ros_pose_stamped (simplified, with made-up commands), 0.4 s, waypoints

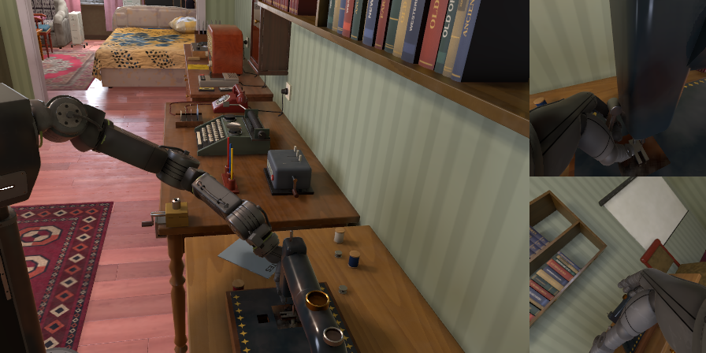R 407 -39 485, -3 100 -3, 100 3 -4, 81, tips 13 -10 103, 18 89 104, 3 90 105, -11 90 102, -24 88 86. L 626 452 91, 47 -33 -82, -57 -82 0, 17, tips 13 -15 104, 17 -26 80, 5 -64 105, -8 -34 56, -17 -33 50. Camera 1065 -145 741, -61 66 -44, 72 69 5
right_pose: {position: {x: 0.4075, y: -0.0390, z: 0.4848}, orientation: {x: -0.509, y: -0.507, z: -0.474, w: 0.508}}
right_gripper: {position: 0.0806}
right_thumb: {thumb_x: 0.0125, thumb_y: -0.0103, thumb_z: 0.1033}
right_index: {index_x: 0.0178, index_y: 0.0890, index_z: 0.1043}
right_middle: {middle_x: 0.0033, middle_y: 0.0896, middle_z: 0.1053}
right_ring: {ring_x: -0.0106, ring_y: 0.0899, ring_z: 0.1022}
right_little: {little_x: -0.0236, little_y: 0.0879, little_z: 0.0858}
left_pose: {position: {x: 0.6262, y: 0.4522, z: 0.0907}, orientation: {x: 0.910, y: -0.286, z: 0.288, w: 0.091}}
left_gripper: {position: 0.0170}
left_thumb: {thumb_x: 0.0128, thumb_y: -0.0152, thumb_z: 0.1042}
left_index: {index_x: 0.0167, index_y: -0.0260, index_z: 0.0797}
left_middle: {middle_x: 0.0052, middle_y: -0.0636, middle_z: 0.1048}
left_ring: {ring_x: -0.0083, ring_y: -0.0338, ring_z: 0.0559}
left_little: {little_x: -0.0173, little_y: -0.0325, little_z: 0.0502}

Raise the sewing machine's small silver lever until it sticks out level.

right_pose: {position: {x: 0.4078, y: -0.0392, z: 0.4847}, orientation: {x: -0.509, y: -0.508, z: -0.474, w: 0.508}}
left_pose: {position: {x: 0.6115, y: 0.4627, z: 0.1106}, orientation: {x: 0.909, y: -0.286, z: 0.288, w: 0.092}}
left_gripper: {position: 0.0174}
left_thumb: {thumb_x: 0.0129, thumb_y: -0.0151, thumb_z: 0.1042}
left_middle: {middle_x: 0.0052, middle_y: -0.0637, middle_z: 0.1049}
left_ring: {ring_x: -0.0084, ring_y: -0.0333, ring_z: 0.0552}
left_little: {little_x: -0.0170, little_y: -0.0325, little_z: 0.0503}
